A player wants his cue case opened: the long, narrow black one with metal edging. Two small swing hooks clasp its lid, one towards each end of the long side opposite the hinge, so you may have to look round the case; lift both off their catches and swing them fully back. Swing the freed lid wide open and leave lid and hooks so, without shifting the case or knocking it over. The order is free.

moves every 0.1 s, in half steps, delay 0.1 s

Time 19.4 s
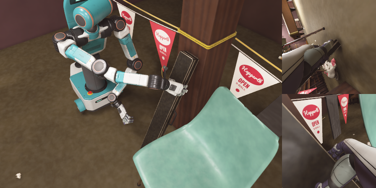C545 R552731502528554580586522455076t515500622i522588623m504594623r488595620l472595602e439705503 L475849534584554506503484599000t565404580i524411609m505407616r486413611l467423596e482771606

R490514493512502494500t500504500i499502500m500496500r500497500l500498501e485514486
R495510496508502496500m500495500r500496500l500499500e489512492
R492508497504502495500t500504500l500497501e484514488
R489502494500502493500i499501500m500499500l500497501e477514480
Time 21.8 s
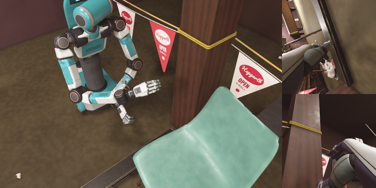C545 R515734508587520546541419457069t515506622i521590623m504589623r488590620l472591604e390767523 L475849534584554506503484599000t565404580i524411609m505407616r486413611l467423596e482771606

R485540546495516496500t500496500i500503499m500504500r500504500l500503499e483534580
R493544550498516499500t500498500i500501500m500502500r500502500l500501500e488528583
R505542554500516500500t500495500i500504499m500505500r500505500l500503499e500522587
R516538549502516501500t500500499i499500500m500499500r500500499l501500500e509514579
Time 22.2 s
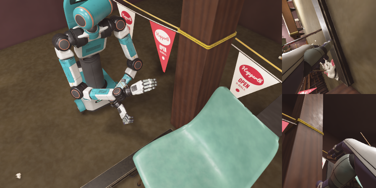C545 R513742517592519535534417456074t515503622i521592622m504592623r488593620l472593603e387772537 L475849534584554506503484599000t565404580i524411609m505407616r486413611l467423596e482772606

R522528541502514501500t500497500i500503500m500503500r500503500l500502499e513506560
R519518532499510502500t500495500i500505499m500505500r500505500l500504498e513502542
R512508517499506502500t500493500i500507498m500508500r500507500l500505497e509500522
Rl500504498e504500505
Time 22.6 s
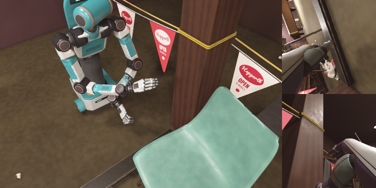C545 R517749526595519524529417452084t515498622i521597621m504597623r488598620l472596601e390774552 L475849534584554506503484599000t565404580i524411609m505407616r486413611l467423596e482771606

Rt500497500
hold
R496498502t500498500i500501500m500501500r500501500
R481500506t500496500i500503499m500504500r500502501l500503498e478504493
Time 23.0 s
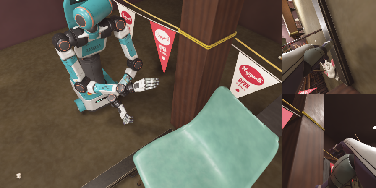C545 R517749526595520524529417452091t515494622i521600620m504601623r488601619l472599600e390774552 L475849534584554506503484599000t565404580i524411609m505407616r486413611l467423596e482772606

R462502504t500496500e458506489
R442504484r500502500l500502499e443504482
R429504464r500502499e437502478
R431502446e442500471
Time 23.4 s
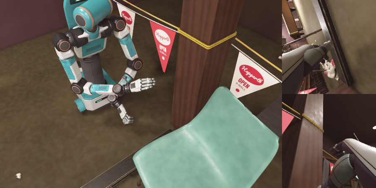C545 R507749524595520524529417452093t515490622i521603619m504605623r487604620l472602598e378775548 L475848534584554506503484599000t565404580i524411609m505407616r486413611l467423596e482771606

R442500437e455496466
R459498444e472494471
R474498461e483496480
R487498480e493498490
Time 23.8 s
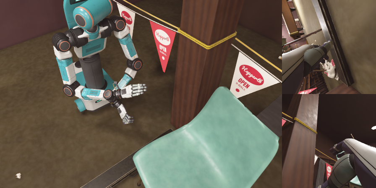C545 R496749513595520524529417452093t515490622i521603619m504605623r487605619l472602598e371774543 L475848534584554506503484599000t565404580i524411609m505407616r486413611l467423596e482771606

Re500500497
R500498500
hold
hold
Lt510510504i500494501m500498500
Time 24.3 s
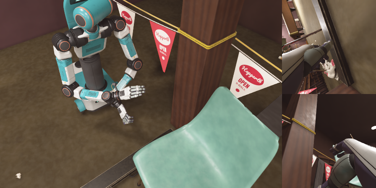C545 R495749510595520524529417452093t515490622i521603619m504605623r487605619l472602598e370774541 L475849534584554506503484599000t565404580i524411609m505407616r486413611l467423596e482772606

Lt519541520i499481499m500487498r500492501l500496500
Lt505576534i498467494m500477496r501477499l501482500
Lt468600530i498467490m500467489r501466494l501466493
Lt435590510i498480491r502466489l501463485
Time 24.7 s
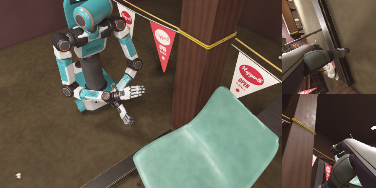C545 R495749510595520524529417452093t515490622i521603619m504605623r487605619l472602598e370774541 L475849534584554506503484599079t572476614i522380605m504384611r487391610l468405596e482772606

Lt447559493i499490494m500485492r501480492l501473483
Lt470529486m500494496r501490494l500486486
Lt493511491r500495497
Lt495505495l500497496
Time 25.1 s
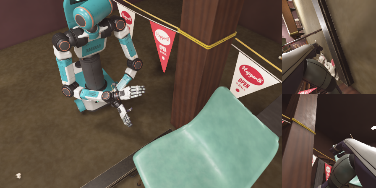C545 R495749510595520524529417452093t515490622i521603619m504605623r487605619l472602598e370774541 L475849534584554506503484599093t519535608i521370599m504369603r488370601l468378579e482772606

hold
L501500498t496500498
L508500493500496503500t499500500
L514500488502492504500
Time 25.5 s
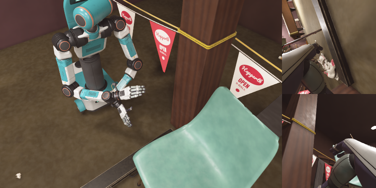C545 R495749510595520524529417452093t515490622i521603619m504605623r487605619l472602598e370774541 L475849534584554507502484599093t515537605i521370599m504368603r488367600l468376576e482771605

L522502481504490505500e494502495
L526504475506488509500e491502496
L530504473506486512500e490502493
L537504470505484514500e490502490
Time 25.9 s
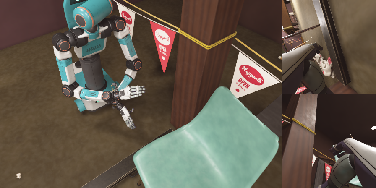C545 R495749510595520524529417452093t515490622i521603619m504605623r487605619l472602598e370774541 L481850529579559517494480598093t515537605i521370599m504368603r488367600l468376576e480772603

L544508471505482516500e488502489
L547508470504480521500e490500487
L550510473504478525500e490500487
L551510476502478527500e488502486
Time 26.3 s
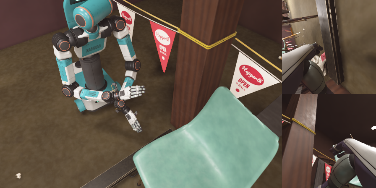C545 R495749510595520524529417452093t515490622i521603619m504605623r487605619l472602598e370774541 L490852524567568529484475595093t515537605i521370599m504368603r488367600l468376576e478772601

L550512480498476529500e487502488
L551514486496476529500e488502489
L547514490492476531500e487502490
L544514495489476532500e488502493
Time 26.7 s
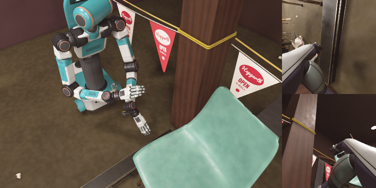C545 R495749510595520524529417452093t515490622i521603619m504605623r487605619l472602598e370774541 L500856520544581539473471592093t515537605i521370599m504368603r488367600l468376576e476772598

L541516498487474530500e488502493
L540518503487474528500e489502492
L535516506484476525500e489500494
L533514510483476522500e487500498
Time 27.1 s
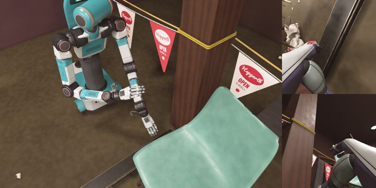C545 R495749510595520524529417452093t515490622i521603619m504605623r487605619l472602598e370774541 L508860520516592536461472588093t515537605i521370599m504368603r488367600l468376576e473773596

L529516512483476520500e488502496
L525516514485478516500e490502497
L519512514486480515500e491502498
L516510512487484510500e493502500
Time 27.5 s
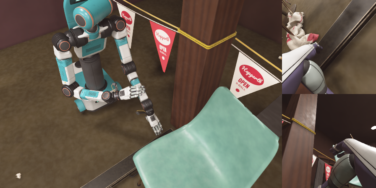C545 R495749510595520524529417452093t515490622i521603619m504605623r487605619l472602598e370774541 L514864523494597524449477583093t515537605i521370599m504368603r488367600l468376576e470773595

L513510512490486507500e493500500
L510508510494488505500e494500498
L505504506495492504500e496502499
L503502502
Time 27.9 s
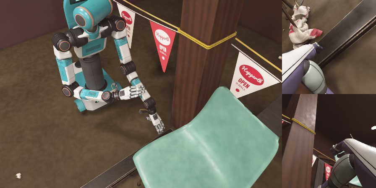C545 R495750510595520524529417452093t515490622i521603619m504605623r487605619l472602598e370774541 L516866525488598517443479579093t515537605i521370599m504368603r488367600l468376576e469773595

hold
hold
hold
hold
L501514498
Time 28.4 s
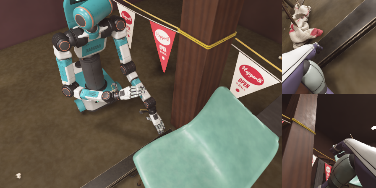C545 R495749510595520524529417452093t515490622i521603619m504605623r487605619l472602598e370774541 L516866525488598517442479579093t515537605i521370599m504368603r488367600l468376576e469773595

L501530496
L502534494
L505532494
L504528495
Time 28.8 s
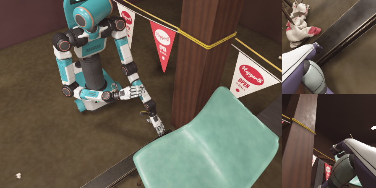C545 R495749510595520524529417452093t515490622i521603619m504605623r487605619l472602598e370774541 L517874524488598517442479579093t515537605i521370599m504368603r488367600l468376576e474770588

L500520497
L491510506500498500500
L480504517500494500500t500500499
L470502527502492501500m500501501
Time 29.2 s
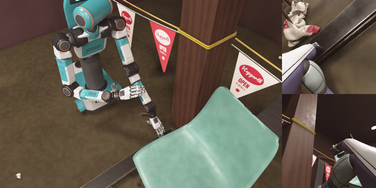C545 R495749510595520524529417452093t515490622i521603619m504605623r487605619l472602598e370774541 L516876524488598516441480578093t515537605i521370599m504366602r488367600l468376576e475769585

L464500531502490501500
L462500531502490501500
L462500531502490501500e465514544
L462498527500490500500e472512547
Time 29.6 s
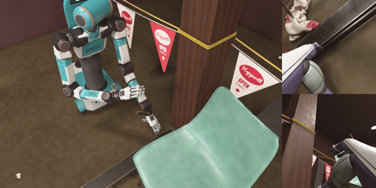C545 R495749510595520524529417452093t515490622i521603619m504605623r487605619l472602598e370774541 L507877531486598516435479573093t515537605i521370599m504368603r488367600l468376576e464774596

L461500528500490500500e472508544
L462500527500490500500e473506540
L461498526500490500500e475504536
L461498526500490500500e478502536
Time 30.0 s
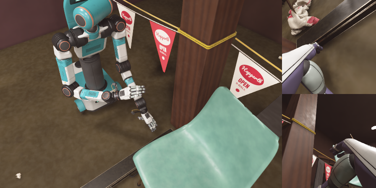C545 R495749510595520524529417452093t515490622i521603619m504605623r487605619l472602598e370774541 L498877537485598514429479568093t515537605i521370599m504368603r488367600l468376576e458776605

L460498523500490500500e479502534
L460500523500490500500e480502530
L462500521500492500500e481500528
L467500518500492500500e485500524
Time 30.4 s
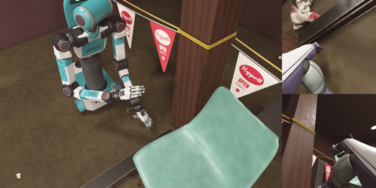C545 R495749510595520524529417452093t515490622i521603619m504605623r487605619l472602598e370774541 L490876541485598513425480563093t515537605i521370599m504368603r488367600l468376576e454776611

L475500514500494500500e488500516
L487500508
hold
L499500502
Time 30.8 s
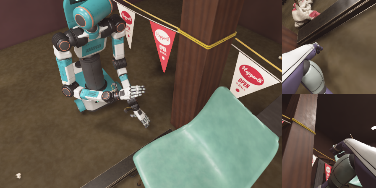C545 R495749510595520524529417452093t515490622i521603619m504605623r487605619l472602598e370774541 L486876544484598513423480560093t515537605i521370599m504368603r488367600l468376576e451776615

hold
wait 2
L514488491500504500500e524502505
L530476480500508500500e550502507
L544470471499512502500e573498502
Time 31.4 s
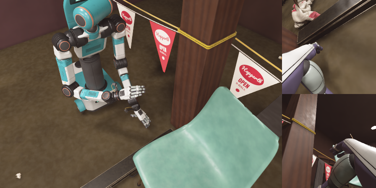C545 R495749510595520524529417452093t515490622i521603619m504605623r487605619l472602598e370774541 L489874542485598513425480563093t515537605i521370599m504368603r488367600l468376576e456776616

L556470462499514502500e590492493
L562476461502514501500e588490479
L559482462502514501500e571488468
L556488462500514500500
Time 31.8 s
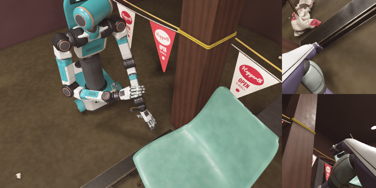C545 R495749510595520524529417452093t515490622i521603619m504605623r487605619l472602598e370774541 L502869533485598515432479570093t515537605i521370599m504368603r488367600l468376576e474774612

L555494464498514499500
L549502464499514502500
L547510468500512500500
L539516472500510500500
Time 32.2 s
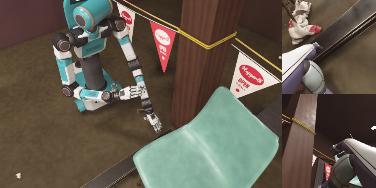C545 R495749510595520524529417452093t515490622i521603619m504605623r487605619l472602598e370774541 L513870526487598517440479577093t515537605i521370599m504368603r488367600l468376576e483770601

L528520476500506500500
L518522483
L506522492498502499500
L502522497
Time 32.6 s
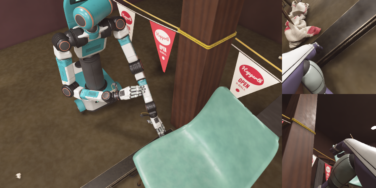C545 R495749510595520524529417452093t515490622i521603619m504605623r487605619l472602598e370774541 L518875522488598517443479579093t515537605i521370599m504368603r488367600l468376576e485767588

L501518496
L500510497
hold
hold
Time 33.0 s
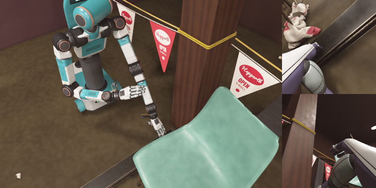C545 R495749510595520524529417452093t515490622i521603619m504605623r487605619l472602598e370774541 L518877521489598515442481580093t515537605i521370599m504367602r488367600l468376576e485765582

hold
L486506515505496504500m500501502
L478508523505494504500
L469506532505492504500
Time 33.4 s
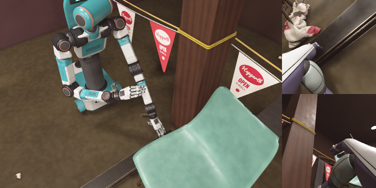C545 R495749510595520524529417452093t515490622i521603619m504605623r487605619l472602598e370774541 L516877523489598514441482578093t515537605i521370599m504363600r488367599l468376576e484767586

L460504537505490504500m501507505r500501500
L456506539505490504500m501508506
L457506538505490504500m501509506
L457506538505488504500
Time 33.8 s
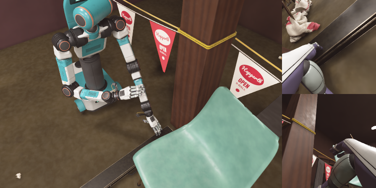C545 R495749510595520524529417452093t515490622i521603619m504605623r487605619l472602598e370774541 L509877528488598514436482574093t515537605i521370599m503363600r488368599l468376576e479771596

L455506536505488504500m501510507
L454506535505490504500m501511507
L452506534504490505500m501512508
L452506534504488505500
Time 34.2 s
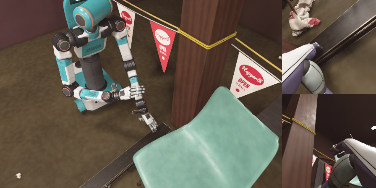C545 R495749510595520524529417452093t515490622i521603619m504605623r487605619l472602598e370774541 L501877535487598513430482569093t515537605i521370599m503365601r488368599l468376576e472774606

L453506532505488504500m502512508
L453508532505490504500e472504524
L454508528504490505500m502512507
L461508526505492506500
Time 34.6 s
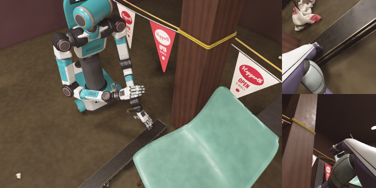C545 R495749510595520524529417452093t515490622i521603619m504605623r487605619l472602598e370774541 L490877540486598511424483562093t515537605i521370599m504367602r488368599l468376576e462776614

L469508522506494505500
L481508516
hold
Lm501511506
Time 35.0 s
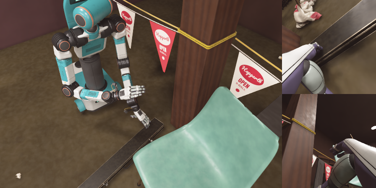C545 R495749510595520524529417452093t515490622i521603619m504605623r487605619l472602598e370774541 L487877542486598511422482560093t515537605i521370599m504368603r488368599l468376576e458776616

hold
R500500497503498500500t500502500i500499501m500498500r500497500l500499501 L495504506
R498498486511490506500t500505500i500496501m500495500r500494500l500497502 L498490506m501511506e518498513
R495496474519484512500t500505500 L503474502503500502500t500499501i500502502m501507505r500501502l501501502e533496522
R494494468525480514500t500505500i500497501m500496500r500495500l500497502 L529470492502502497500t500495503i500505505m500502503r500505505l501504506e550494510
R494494465526478515500t500505500i501500500m500495500r500496500l500497502 L554476481502506491500t500491506i500509508m499500503r500508507l502506508e553494492
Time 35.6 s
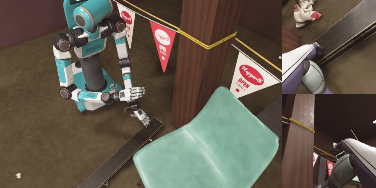C545 R494749507591522534538425446090t515495622i521599620m504601623r487599619l472599600e366769525 L488873542486598512422482560093t515537605i521371600m505376608r488369600l468377577e465775619

R493498462526478515500t500504500l500496502 L566488475500508487500t500494505i500506505m499502503r500506505l501504505e544496478
R492496464526480515500t500503500i500498501m500496500 L568496476499508484500t500496505i500506505m499504504r500505504l502504505
R495494464525480516500i499500500m500498500 L568498479501506486500t500496504i500502501m500501500r500504503
R496494462525480516500 L567498480501506486500t501487506i500507504m500504502
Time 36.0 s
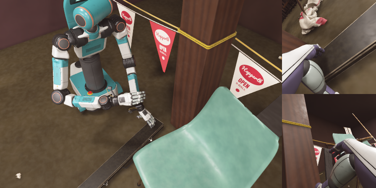C545 R493748500583523551553440440083t515499622i522599620m504596623r488596619l472595602e363761510 L501871538496599513424488564093t515529611i521378607m504378611r488376607l470382584e471774615

R494494461526480515500i500497501 L562500484500506487500t500499502i500501501m500501501
R493494462526478515500t500503500i500499500 L550506490498506489500t500495502i500503502m500501501
R494494461526478515500t500510500i500496501m500497500 L530516493t500489505i500506502m500503501
R496494459525480514500t500499500i500498501m500500499e523474472 L514524495t500504498i500498499m500499500
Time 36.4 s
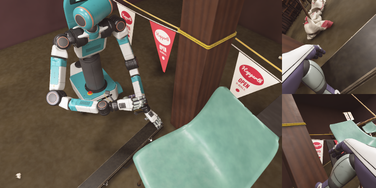C545 R491747492571520568569459440080t515500622i521597621m504595623r488596619l472594602e364750497 L515872535506599513426495567093t515523616i521382610m504380613r488379609l471384587e476773608

R497494460525480514500t500497500m500501500e530482480 L506528499
R499494462526480515500e532476477 L503530500
R499496462524480515500e534474475 L500528500t500504498
R498496466519482512500e533480482 L500522500
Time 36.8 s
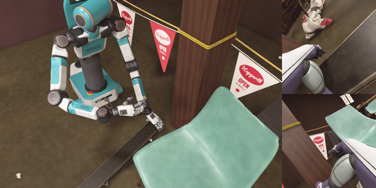C545 R490746483557512581582480446079t515501622i521595622m504595623r488596619l472594602e370745491 L517878534506599513427496568093t514526615i521381609m504379613r488379609l471384587e476772600

R499498482511490506500e520492493 L497514500
R499496494503498502500e506498499
hold
L501498498
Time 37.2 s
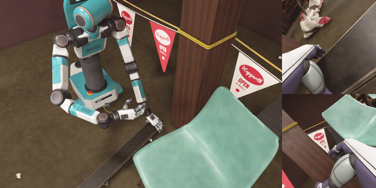C545 R490745479549507587587489452079t515501622i521595622m504596623r488596619l472594602e375742489 L517882534506599513426496568093t515527614i521380609m504379613r488379609l471384587e476772596

hold
Lt500498501i500502502m500502502r500500501l501502502
L499502502t500496502i500502501m500501500r500503503l501503503
L498504503t500488505i500506503m500504501r500507505l501506505
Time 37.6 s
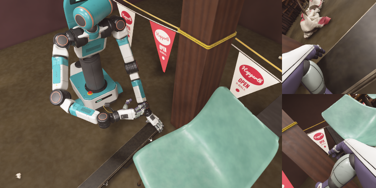C545 R490745479549507587587489451079t515501622i521595622m504596623r488596619l472594602e374742489 L517882534506599513426496568093t515526615i521381610m504380614r488379609l471385588e476772595

Lt500497500i500504502m500503502r500503502l500502502
L499500502t500499500i500506504m500506505r500504502l500504503
Lt501506497i500507505m500508506r500505503l500505504
Li500510506m500510506r500509505l500508506
